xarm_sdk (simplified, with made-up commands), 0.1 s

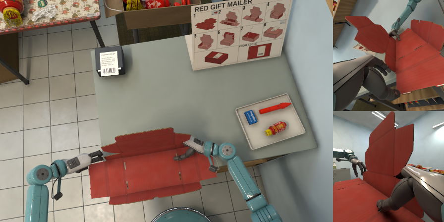R 480 -21 830, -12 83 -55, 81 40 43, 55, tips 17 12 124, 19 80 127, 4 83 125. L 490 302 836, 8 -23 -97, -34 91 -24, 57, tips 15 -11 124, 21 -83 125, 4 -83 125. Base. Camera 302 35 1952, 30 -6 -95, -18 -98 0
right.set_servo_cartesian([479.7, -21.5, 829.5, 142.0, -45.9, 145.6])
right.set_gripper_position(483)
right.move_thumb(16.5, 12.0, 124.4)
right.move_index(19.3, 80.3, 127.2)
right.move_middle(4.2, 82.7, 125.1)
left.set_servo_cartesian([490.2, 301.7, 836.4, -166.0, -0.1, -159.4])
left.set_gripper_position(507)
left.move_thumb(14.9, -10.6, 124.4)
left.move_index(21.5, -82.5, 125.1)
left.move_middle(4.0, -83.2, 125.4)
base.move(0.0, 0.0, 0.0)

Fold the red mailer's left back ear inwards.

right.set_servo_cartesian([478.0, -20.9, 818.5, 142.9, -43.9, 145.3])
right.set_gripper_position(552)
right.move_thumb(-7.1, 2.3, 120.6)
right.move_index(19.8, 77.2, 126.9)
right.move_middle(3.7, 82.7, 125.2)
left.set_servo_cartesian([495.6, 278.6, 833.8, -166.4, 0.0, -159.4])
left.set_gripper_position(506)
left.move_thumb(14.9, -10.7, 124.4)
left.move_middle(4.0, -83.0, 125.4)
base.move(-0.1, 0.1, 0.0)
